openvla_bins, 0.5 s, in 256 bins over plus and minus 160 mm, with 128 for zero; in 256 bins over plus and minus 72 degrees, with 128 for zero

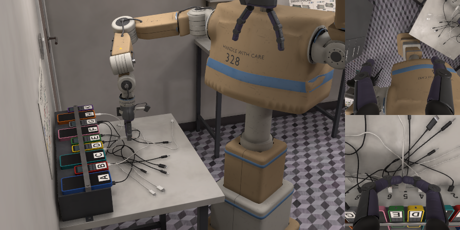R -172 91 1563, -2 90 44, 21 43 -88, 0, tips 0 -8 130, 0 7 131. L 237 -207 1117, 2 90 44, -72 -30 63, 126, tips 0 75 146, 0 -74 147. Base. Camera 870, -2 -90 -44

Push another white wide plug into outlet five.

97 169 132 127 122 125 0 128 128 128 128 128 128 128 128 128 128 128 128 255 128 128 128 128 128 128 128 128 128
